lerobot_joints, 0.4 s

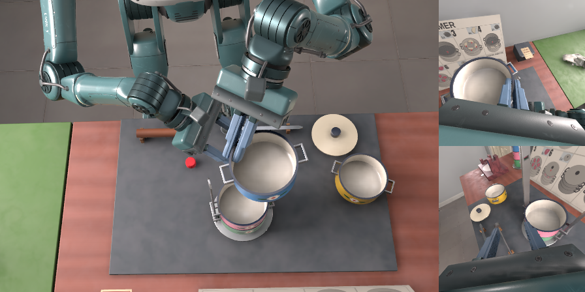R joints 41 15 -42 107 -132 71 -4, 498 56 138, 39 70 -60, 87 -49 -1, 52. L joints 74 14 -35 92 -129 97 12, 581 41 335, 57 -41 -71, -63 -78 -5, 6. Torso joints 402. Base. Camera 841 1 1004, -38 3 -93, 15 99 -3
{"right_j1.pos": 41.0, "right_j2.pos": 14.6, "right_j3.pos": -41.6, "right_j4.pos": 106.5, "right_j5.pos": -131.9, "right_j6.pos": 70.9, "right_j7.pos": -3.8, "right_grip.pos": 47, "left_j1.pos": 74.2, "left_j2.pos": 13.8, "left_j3.pos": -35.1, "left_j4.pos": 91.9, "left_j5.pos": -128.5, "left_j6.pos": 97.1, "left_j7.pos": 11.6, "left_grip.pos": 5, "t1.pos": 402.4, "forward.pos": 0.0, "left.pos": 0.0, "turn_left.pos": 0.0}

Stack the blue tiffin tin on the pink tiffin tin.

{"right_j1.pos": 34.1, "right_j2.pos": 22.1, "right_j3.pos": -43.1, "right_j4.pos": 112.3, "right_j5.pos": -119.1, "right_j6.pos": 69.5, "right_j7.pos": -18.7, "right_grip.pos": 47, "left_j1.pos": 71.5, "left_j2.pos": 11.3, "left_j3.pos": -37.3, "left_j4.pos": 94.4, "left_j5.pos": -131.2, "left_j6.pos": 96.6, "left_j7.pos": 14.0, "left_grip.pos": 0, "t1.pos": 402.0, "forward.pos": -0.2, "left.pos": -0.2, "turn_left.pos": 0.0}
